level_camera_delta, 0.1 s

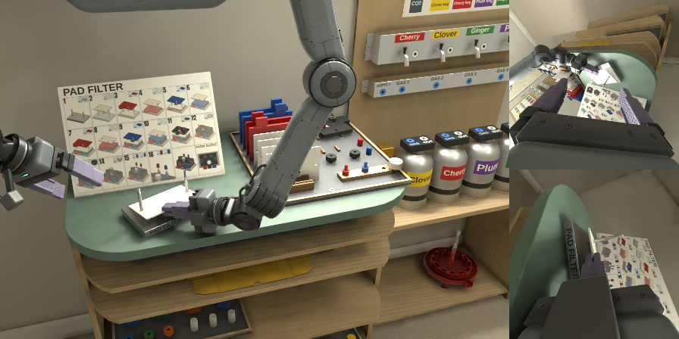R -221 690 974, -95 14 29, -11 -98 13, 3. L -347 491 779, 49 73 47, -87 43 25, 94. Base. Camera 735, -1 51 86, 100 1 0

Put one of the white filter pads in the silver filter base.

R500500500500500500515 B500500500
